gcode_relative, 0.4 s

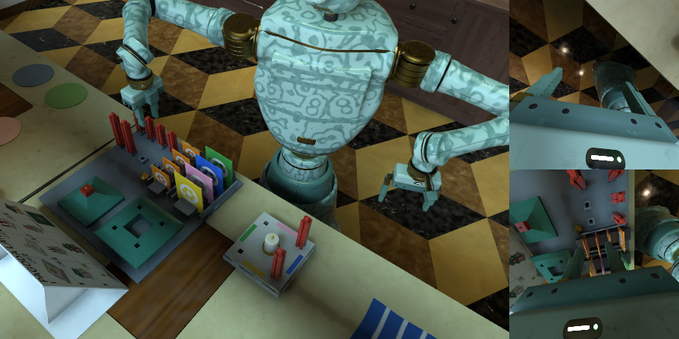R 302 -458 230, 0 1 -100, -91 41 0, 40. L 348 296 148, -1 -1 -100, 0 -100 1, 110. Base. Camera 1108 12 1009, -66 -12 -74, -23 97 5

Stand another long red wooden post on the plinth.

T1 G91 G1 X-28.5 Y-77.1 Z-25.5
